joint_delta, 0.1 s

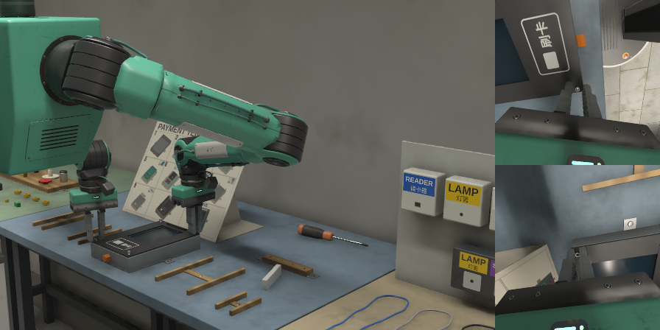R joints 66 27 -99 105 -117 78 -7, 473 -60 57, 1 -1 -100, -100 1 -1, 8. L joints 48 32 -100 133 42 -92 -7, 263 81 58, 0 0 -100, -94 35 0, 18. Torso joints 784. Base. Camera -654 -1344 638, 70 68 -23, 70 -72 0

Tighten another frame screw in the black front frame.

R464504543501477528800493 L429507571498475459760500 B500500500
